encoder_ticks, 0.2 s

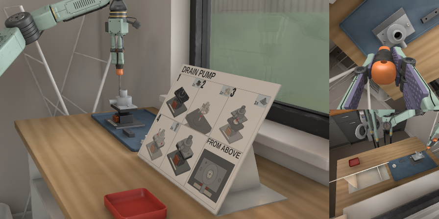R joints -48 117 78 68 68 109 21, 778 88 246, 1 0 -100, -75 -67 0, 31. Torso joints 619. Base. Camera -21 -1272 403, 58 78 -22, 80 -60 0
1504,3380,2939,2824,2819,3292,2288,31,619,0,0,2048

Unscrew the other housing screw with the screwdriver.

1496,3401,2974,2827,2784,3267,1952,0,619,0,0,2048
